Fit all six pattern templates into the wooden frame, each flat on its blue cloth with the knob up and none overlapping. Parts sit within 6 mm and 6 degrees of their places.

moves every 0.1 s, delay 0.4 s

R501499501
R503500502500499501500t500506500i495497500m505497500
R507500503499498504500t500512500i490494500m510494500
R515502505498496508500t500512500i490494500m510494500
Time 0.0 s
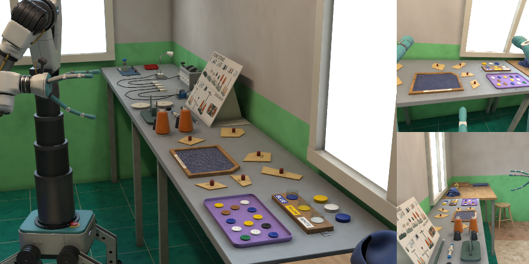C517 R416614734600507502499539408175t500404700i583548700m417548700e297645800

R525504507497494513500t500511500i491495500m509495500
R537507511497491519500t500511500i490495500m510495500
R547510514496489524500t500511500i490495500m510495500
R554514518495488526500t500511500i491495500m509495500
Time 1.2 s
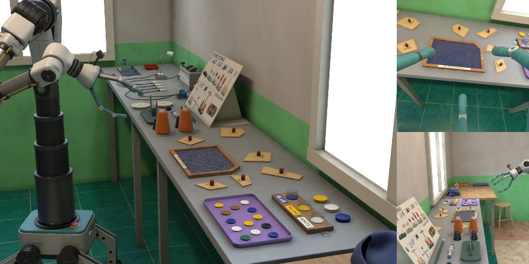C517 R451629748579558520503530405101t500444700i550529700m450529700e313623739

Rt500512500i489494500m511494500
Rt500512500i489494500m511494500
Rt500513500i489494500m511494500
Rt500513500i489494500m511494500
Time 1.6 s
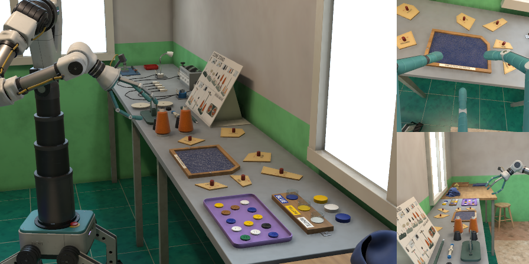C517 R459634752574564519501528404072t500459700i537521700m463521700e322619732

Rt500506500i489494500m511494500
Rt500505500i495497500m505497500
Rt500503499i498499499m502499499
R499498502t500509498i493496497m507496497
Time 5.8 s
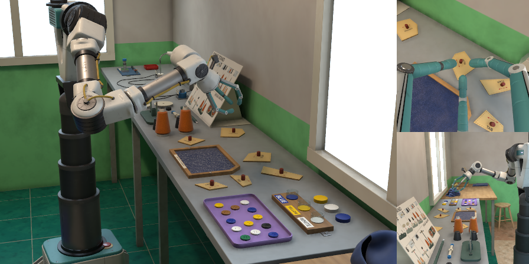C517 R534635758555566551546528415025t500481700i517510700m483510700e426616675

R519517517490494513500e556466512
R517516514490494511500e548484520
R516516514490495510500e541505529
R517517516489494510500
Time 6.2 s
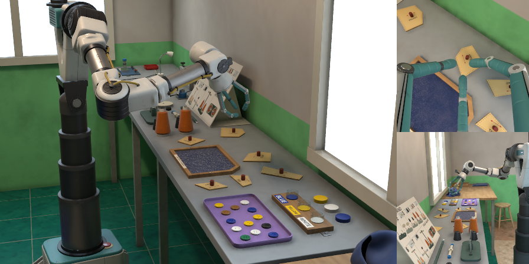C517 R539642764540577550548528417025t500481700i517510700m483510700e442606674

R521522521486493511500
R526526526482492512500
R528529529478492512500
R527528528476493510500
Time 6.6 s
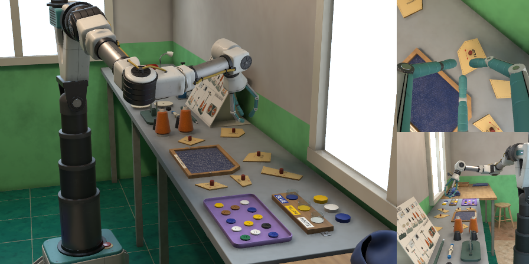C517 R545649769523588541550525417025t500481700i517510700m483510700e464601683

R522524523478494507500
R516519517482495504500
R510512510487497501500
R505506505492498500500
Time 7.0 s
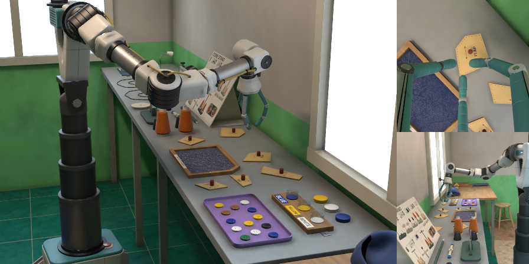C517 R552659774508596526554518418025t500481700i517510700m483510700e478606701

R501502502
hold
hold
R499499501
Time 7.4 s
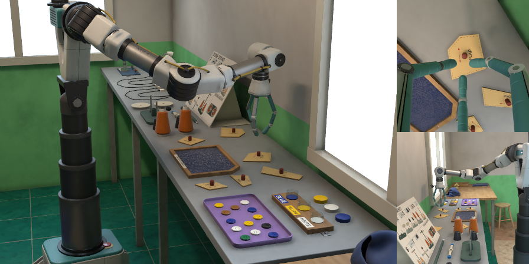C517 R559667780500600502559502419025t500481700i517510700m483510700e490604721

hold
hold
R498502501
R498509500499500500500
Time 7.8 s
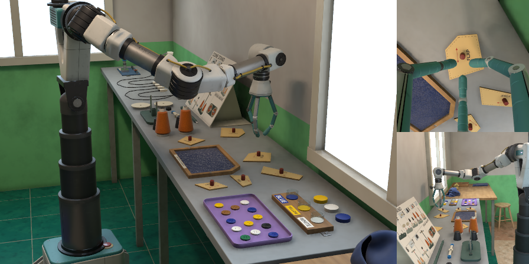C517 R559668780500600501560500420025t500481700i517510700m483510700e491604722

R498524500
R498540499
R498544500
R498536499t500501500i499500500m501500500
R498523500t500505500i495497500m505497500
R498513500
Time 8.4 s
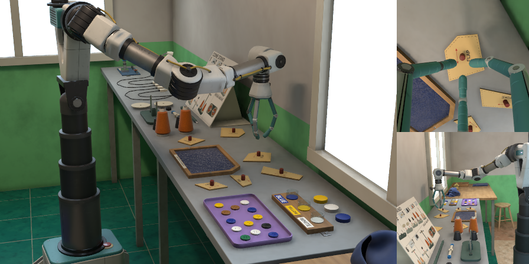C517 R559673780500600500560500420025t500481700i517510700m483510700e490606723

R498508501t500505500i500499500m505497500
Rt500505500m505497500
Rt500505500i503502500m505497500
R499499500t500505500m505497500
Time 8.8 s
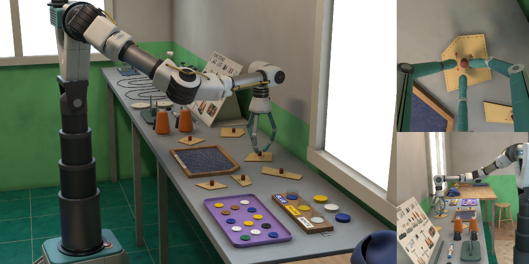C517 R559685780500600500560500420019t500484700i514508700m486508700e489610724

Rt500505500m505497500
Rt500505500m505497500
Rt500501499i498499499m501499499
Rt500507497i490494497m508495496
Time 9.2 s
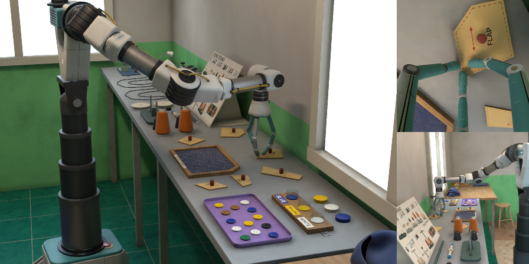C517 R559687780500600500560500420011t500490700i515509700m492505700e488610724

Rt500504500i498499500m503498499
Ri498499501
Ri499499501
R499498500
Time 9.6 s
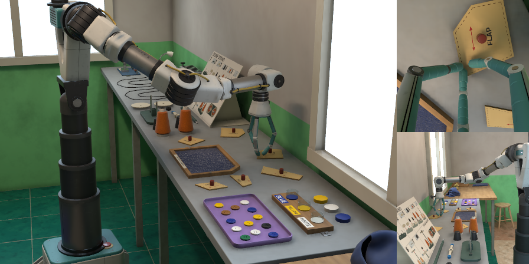C517 R559687779500600500560500420006t500494699i515508699m495503700e488610724

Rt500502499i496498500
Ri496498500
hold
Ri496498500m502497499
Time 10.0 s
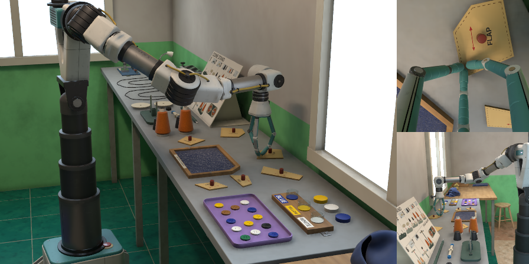C517 R559687779500600500560500420002t500496700i510506699m496504700e488610724

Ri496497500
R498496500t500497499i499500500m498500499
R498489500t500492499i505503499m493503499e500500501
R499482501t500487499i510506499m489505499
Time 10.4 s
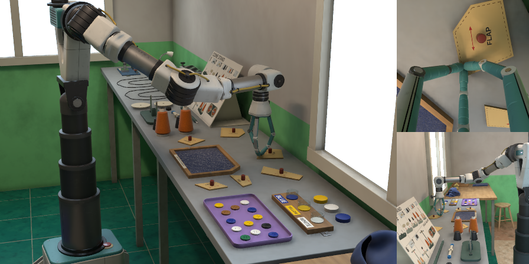C517 R559687779500600500560500420000t500495700i507504700m495504700e488610724

R501477503500496500500t500489500m490505500
R504477505500489500500
R509479508500478500500
R514483512500468500500
R519489517500457500500
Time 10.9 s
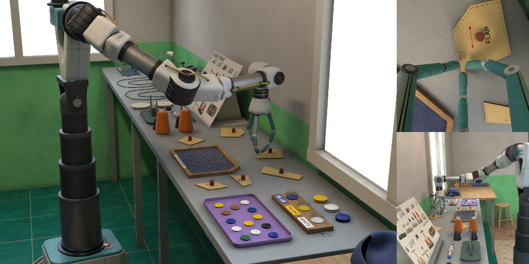C517 R559682779500600500560500420021t500483699i515508699m486508699e489609724

R521494518500452500500
R519500517500455500500
R515503513500463499500
R510505509501475499500
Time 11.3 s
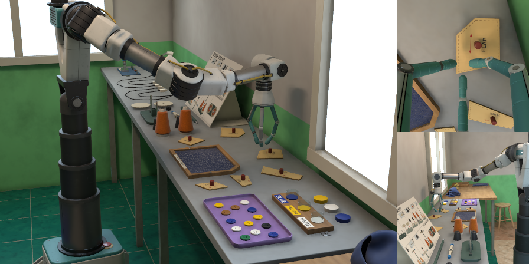C517 R564676783500600500583500445025t500481699i516509699m483510700e493605728

R506505505500485499500
R502502503500493500500
hold
hold
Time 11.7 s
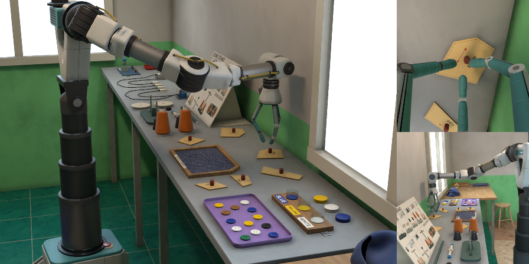C517 R570678788500600500599500488025t500481699i516509699m483510700e496601736

hold
R498504499500500499500
R498510499
R498516499
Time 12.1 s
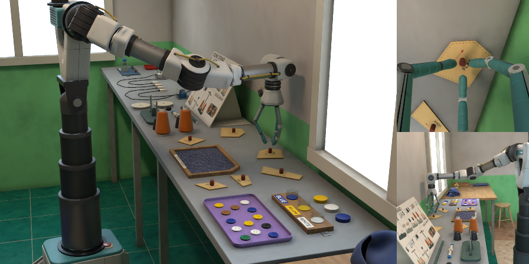C517 R571678789500600500600500494025t500481699i516509699m483510700e497601738

R498517500t500503500i498499500m502499500
R498514501t500505500i496498500m504497500e498508506
R498510501t500505500m504497500
R498505500t500505500i496498500m504497500
R499502500t500505500i496498500m505498500
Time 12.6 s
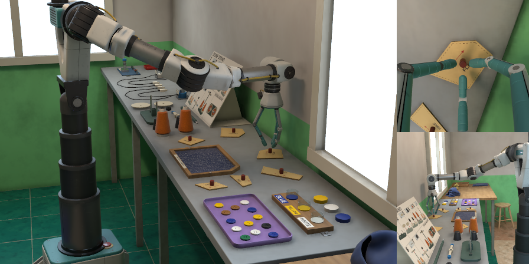C517 R571683788500600500600500494025t500481699i516509699m483510700e496602738

R499500500t500505500i496498500m505498500
Rt500500499i500499500m505498500
Rt500505498i494496497m506496497
Rt500513495i484491493m515491493
